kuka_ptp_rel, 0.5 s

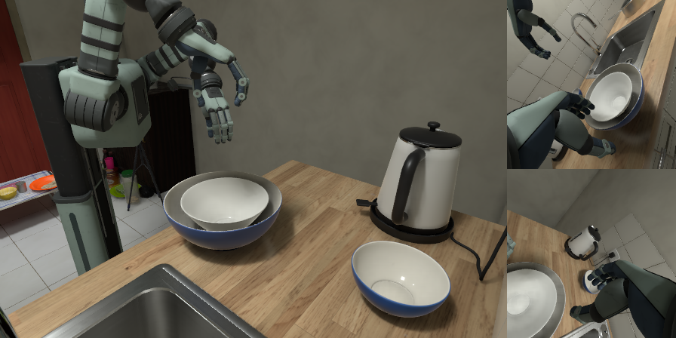R joints 162 -6 -79 105 -71 -29 -9, 381 -435 315, 5 -2 -100, 100 -5 5, 51, tips 13 8 104, 18 71 105, 3 71 105, -10 71 102. L joints 120 -9 91 91 48 -2 -49, 361 -252 183, 5 -13 -99, -32 94 -14, 62, tips 13 -1 105, 18 -75 105, 4 -75 105, -11 -76 102. Torso joints 731. Camera 398 -987 443, 7 90 -43, 100 -8 0

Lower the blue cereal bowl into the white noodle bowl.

R: PTP_REL {A1 -12.98, A2 8.43, A3 6.13, A4 -4.79, A5 7.06, A6 17.96, A7 -0.34}
R: GRIP(34.9)
R: SET_thumb({thumb_x -0.1, thumb_y 6.8, thumb_z -0.8})
R: SET_index({index_x 0.0, index_y -3.5, index_z -0.8})
R: SET_middle({middle_x 0.0, middle_y -1.0, middle_z -0.9})
R: SET_ring({ring_x 0.0, ring_y -1.9, ring_z 0.0})
L: PTP_REL {A1 8.02, A2 3.08, A3 4.82, A4 6.91, A5 14.11, A6 1.62, A7 22.66}
L: GRIP(80.2)
L: SET_thumb({thumb_x -0.1, thumb_y 6.8, thumb_z -0.9})
L: SET_index({index_x 0.1, index_y -9.7, index_z -0.8})
L: SET_middle({middle_x 0.0, middle_y -10.4, middle_z 0.1})
L: SET_ring({ring_x -0.1, ring_y -9.3, ring_z 0.2})
